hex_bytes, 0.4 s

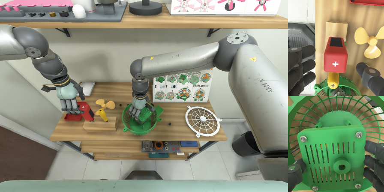R -17 567 352, -1 100 0, -67 0 -74, 83, tips 0 -54 145, 23 47 146, 0 47 146, -23 47 146. L -315 446 318, 0 100 0, 0 0 100, 61, tips 0 40 145, 23 -39 146, 0 -39 146, -23 -39 146. Base. Head 0 50. Camera 697, 0 77 64, 100 0 0

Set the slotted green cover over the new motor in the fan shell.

7F981C81480080080075A8008008008008008008008008008008008007FA8007FE800800800835800800800800800800800800800800800800800800800800800
